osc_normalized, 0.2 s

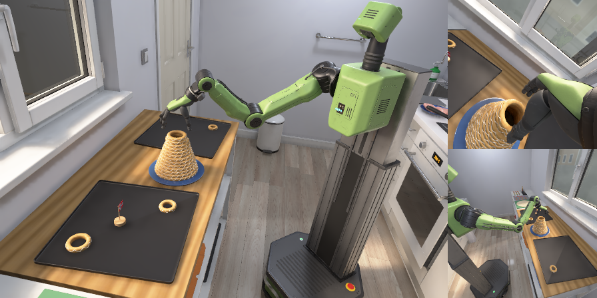R 654 -359 217, 0 0 -100, 83 -56 0, 90, tips 15 -6 125, 21 99 126, 4 100 126, -13 100 122. Base. Camera 1088 675 758, -47 -73 -49, -86 51 7

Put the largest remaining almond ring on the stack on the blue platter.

[0.000, 0.000, 0.000, 0.000, 0.000, 0.000, -0.88, 0.000, 0.000, 0.000, 0.000, 0.000, 0.000, 0.000, 0.000, 0.000, 0.000, 0.000, 0.000, 0.078, 0.001, 0.028]
